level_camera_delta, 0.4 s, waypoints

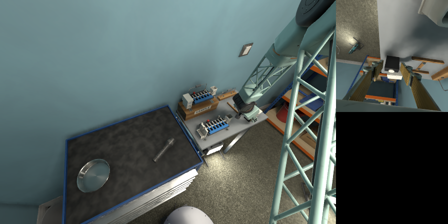R 611 763 572, 59 76 27, -43 0 90, 68. Camera 819, 0 78 62, 100 0 0

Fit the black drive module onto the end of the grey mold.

R500500500500500500468
